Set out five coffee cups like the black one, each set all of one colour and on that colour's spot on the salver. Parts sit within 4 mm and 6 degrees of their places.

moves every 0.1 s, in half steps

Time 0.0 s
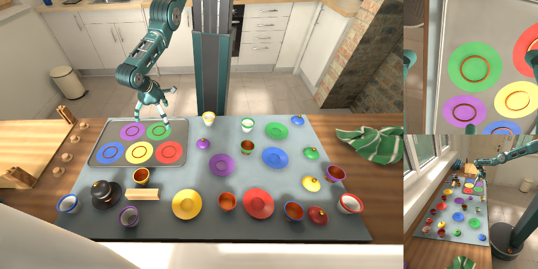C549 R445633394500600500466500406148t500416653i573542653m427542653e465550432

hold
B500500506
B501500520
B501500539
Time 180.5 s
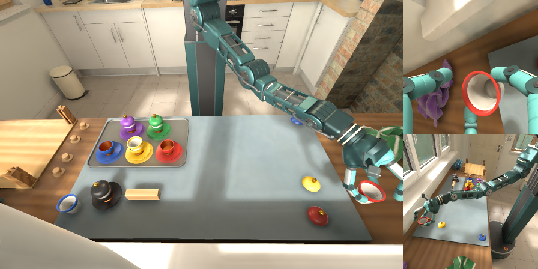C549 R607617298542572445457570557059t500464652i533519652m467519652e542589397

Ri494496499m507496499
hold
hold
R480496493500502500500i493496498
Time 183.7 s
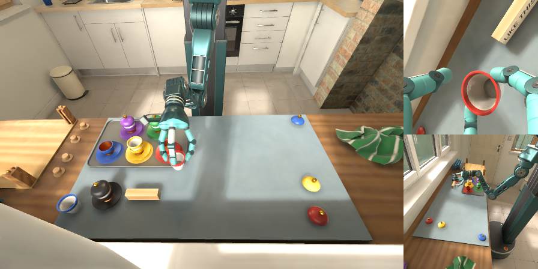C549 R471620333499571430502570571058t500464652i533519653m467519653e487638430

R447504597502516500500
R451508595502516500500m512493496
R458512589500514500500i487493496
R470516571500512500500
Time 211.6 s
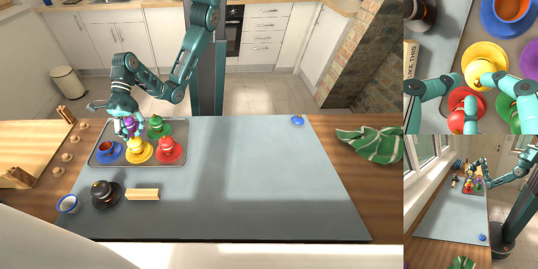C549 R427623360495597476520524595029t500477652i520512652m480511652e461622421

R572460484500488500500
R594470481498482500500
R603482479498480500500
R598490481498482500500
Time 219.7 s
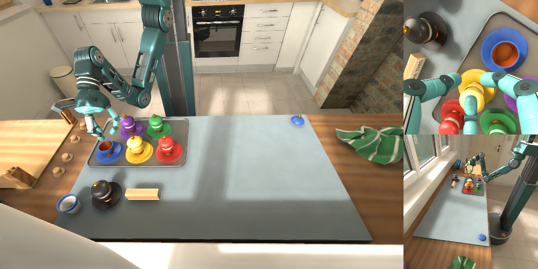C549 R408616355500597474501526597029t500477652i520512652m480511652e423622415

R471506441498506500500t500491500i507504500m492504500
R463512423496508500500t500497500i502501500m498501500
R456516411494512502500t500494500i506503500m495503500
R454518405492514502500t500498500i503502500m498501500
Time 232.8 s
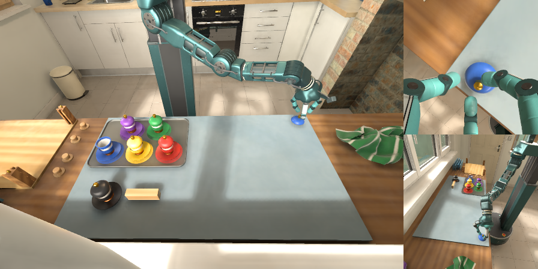C549 R607641400524597503404524490033t500475653i522513652m479512652e519594429

R498528500t500502500i498499500m502499500
R500518500t500503499i497498499m504498499
R500508500t500502500i499499500m502499500
R500502500t500503499i497498499m503498499
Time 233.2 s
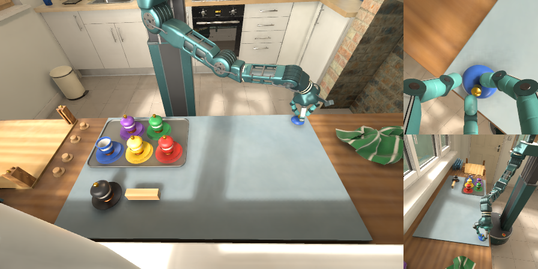C549 R607644400524597503404525490028t500478652i520511652m481511652e518595429

Rt500505498i494496497m506496497
Rt500504500i497498500m503498500
Ri498499501m502499501
Ri500500502
Rt500501500i499499500m502499500
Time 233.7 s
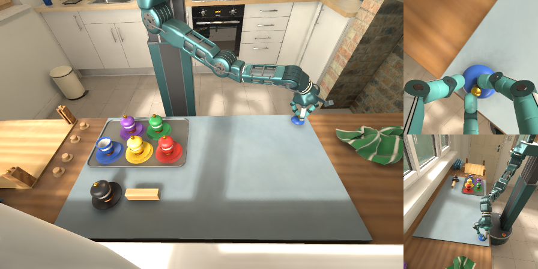C549 R607644400524597503404524490020t500482652i516509652m484509652e518595429

Rt500505498i493496497m507496497
Rt500503500i497498500m503498500
Rt500503501i500500501m500500501
R500502500t500500502i502501501m499501501
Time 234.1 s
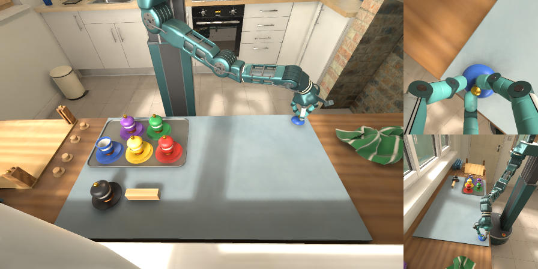C549 R607644400524597503404525490015t500485652i514508652m486508652e518595429

Rt500500499i497498498m503498498
R500504500t500503497i492496496m508495496
Rt500506496i490494494m510494494
Ri491495495
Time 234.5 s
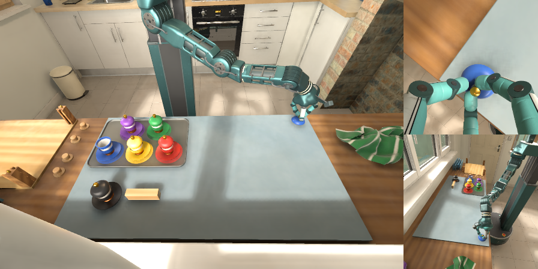C549 R607645400524597503404524490011t500489649i513508651m488507651e518595429

Rt500503499
hold
hold
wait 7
R498478498
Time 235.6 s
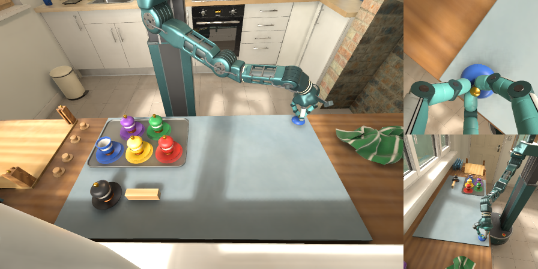C549 R607645400524597503404524490009t500491649i513508651m488507651e518595429

R494454494
R482432476500504500500
R467428457500510500500
R451436435500514500500
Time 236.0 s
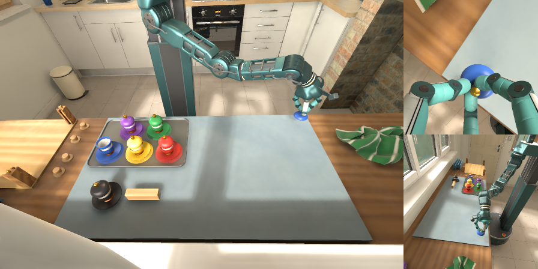C549 R602631394525597501403525494009t500491649i513508651m488507651e517595427

R439452423500516502500
R430468415500518502500
R428478415500520500500
R424486417500520500500
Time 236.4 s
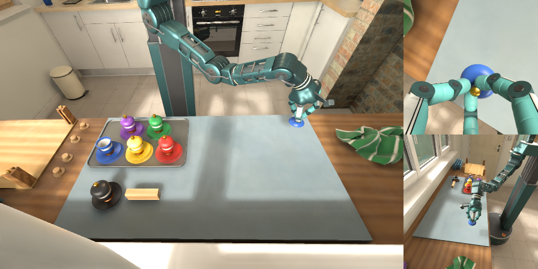C549 R588625376525597498403525507009t500491649i513508651m488507651e511596419

R423486419500520500500
R421488419500520500500
R419488421500520500500
R415488426500520502500
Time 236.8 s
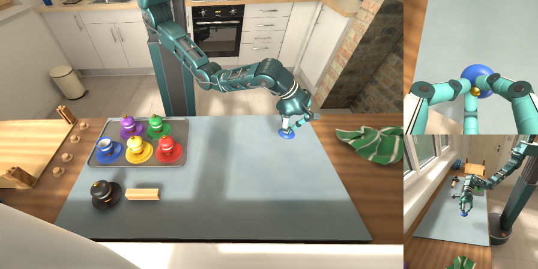C549 R572623360524597495405525520009t500491649i513508651m488507651e502598412

R413486428500520502500
R411486432500520500500
R409486436500520500500
R405488440500520500500
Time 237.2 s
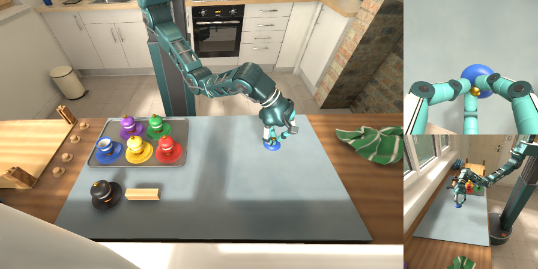C549 R554620345523597492409525534009t500491649i513508651m488507651e493599405

R403488444500520502500
R401488448500520502500
R397486452500520500500
R393486458500520500500
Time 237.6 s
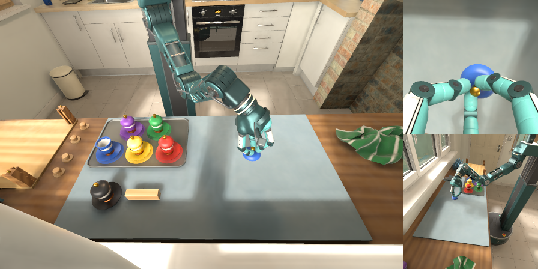C549 R533617334522597488415525547009t500491649i513508651m488507651e483601400

R393486462500520500500
R391488468500520502500
R392488474500520502500
R390488482500520500500
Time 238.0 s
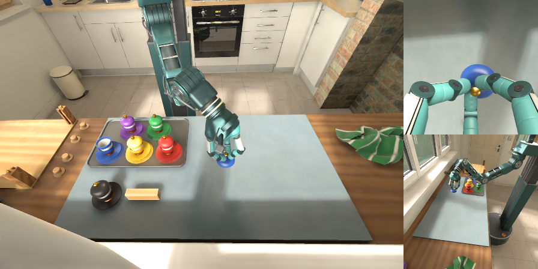C549 R513615328520597486421524557009t500491649i513508651m488507651e472603397

R388486486500522500500
R388488492500522500500
R388488498500522502500
R388488504500520502500
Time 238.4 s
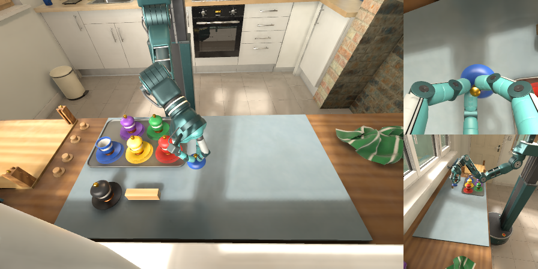C549 R490613326518597483431525568009t500491649i513508651m488507651e461606396

R388486510502520500500
R388488516502522500500
R388488520500522502500
R390486526500522502500
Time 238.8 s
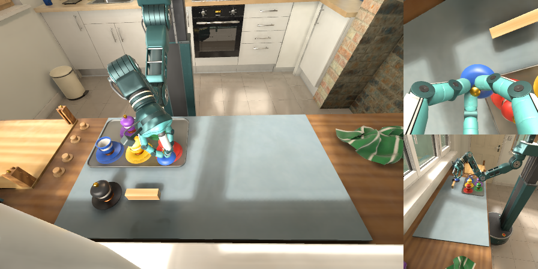C549 R467610328515597480442525578009t500491649i513508651m488507651e449608397

R393486530500522500500
R393488534502522500500
R395488538502522500500
R395486542500524500500
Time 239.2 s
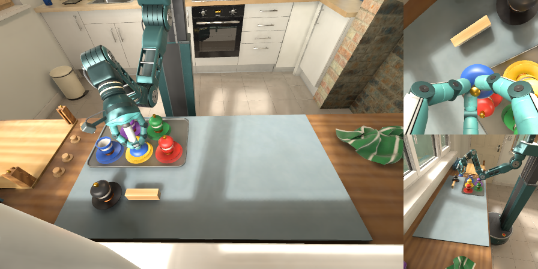C549 R442607336511597478457525587009t500491649i513508651m488507651e437610399

R397486546500524502500
R399488548502524502500
R401488550502524500500
R401492554500524500500
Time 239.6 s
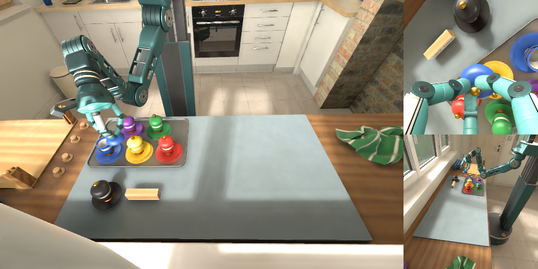C549 R423605344508597477471524593009t500491649i513508651m488507651e425611404

R403496558500526500500
R405512560502526500500
R411528556502524502500
R429552547502520502500
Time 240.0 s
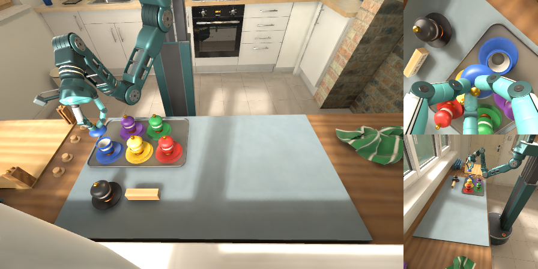C549 R401608357503597476490524596009t500491649i513508651m488507651e414614411

R449568535500514502500
R472568521500508500500
R488554508500504500500
R496532502
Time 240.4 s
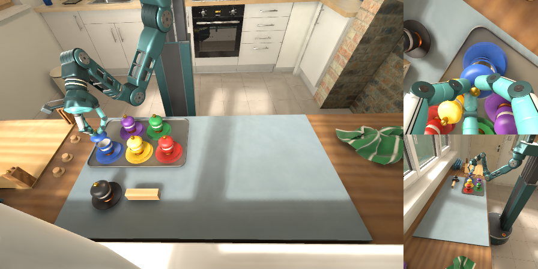C549 R396621361502597476495524597009t500491649i513508651m488507651e415623421

hold
hold
hold
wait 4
R500508500
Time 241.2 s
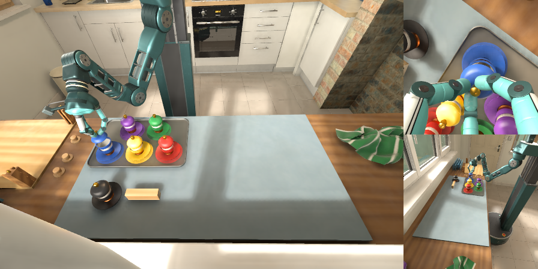C549 R396621361501597476495524597009t500491649i513508651m488507651e416624422

R500518498
R502526500
R502526500
R500522500
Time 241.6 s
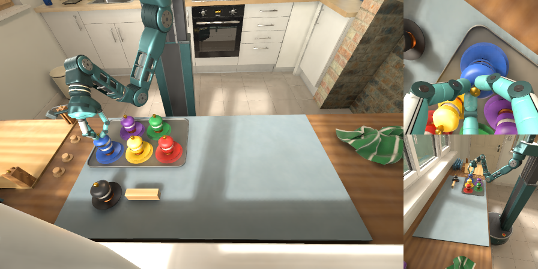C549 R396626361501597476495524597009t500491649i513508651m488507651e417627424

R500518500
R500512500
R500506500
R500502500t500497501i495497497m505497497
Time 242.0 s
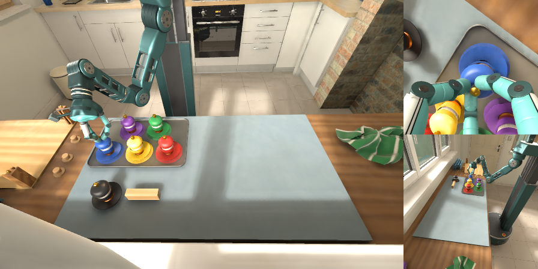C549 R396628361501597476495524597009t500491649i513508651m488507651e418628425

Rt500491503i501501500m498501500
Rt500487503i506503501m493504501
Ri506504501m493504501
Rt500494501m494504501
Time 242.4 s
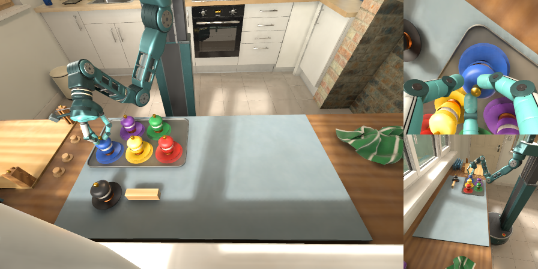C549 R396628361501597476495524597024t500479652i517510652m483510652e418628425

Rm497502501
hold
hold
R500480500
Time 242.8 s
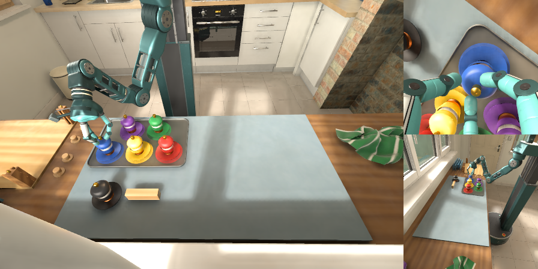C549 R396628361501597476495524597030t500477652i520512652m480512653e418628425

R502460498
R512452486500496500500
R525460470500492500500t500497500i503501500m498501499
R543468447500486500500t500495500i504502500m497502499
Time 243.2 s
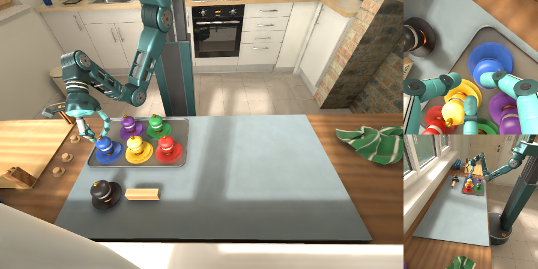C549 R399619357502597476491524597032t500476652i521512652m479512652e417623420

R561474431500482500500t500497500i502501500m498501500
R573482423500478500500t500493500i506503500m494504500
R577488423500478500500t500497500i503502500m497502500
R581494427500478500500t500492500i507504500m493504500
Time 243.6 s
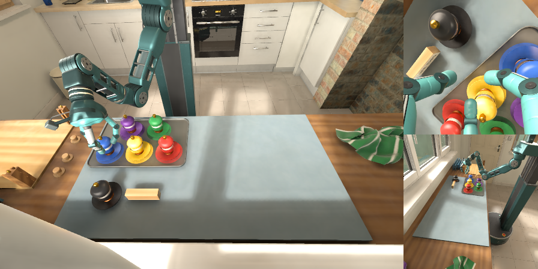C549 R414616341506597477477523594043t500470652i526515652m475515652e422617409

R585494430498478500500t500498500i503501500m497502500
R589494434498478500500t500493500i506504500m493504500
R593494440498480500500t500498500i503501500m497502500
R599496452500480500500t500492500i507504500m493504500
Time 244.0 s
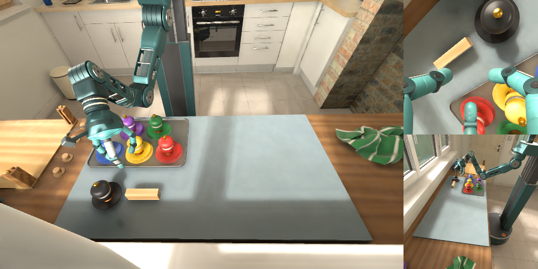C549 R433615329509597478463524590055t500464652i531518652m469518652e431612402

R601496462498478500500t500497500i502501500m498501500
R606494476498478498500t500493500i506504500m494504500
R608494488498478498500t500490500i509505500m491505500
R608494506500478500500t500486500i513507500m488507500
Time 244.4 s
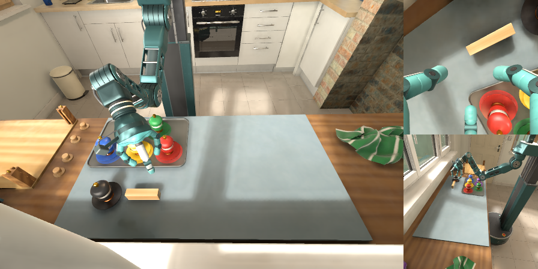C549 R452614325512597479451524584068t500457652i536521652m464521652e442609398

R606496520500478500500
R603496536500478500500
R597496548500478498500
R591494560500480498500
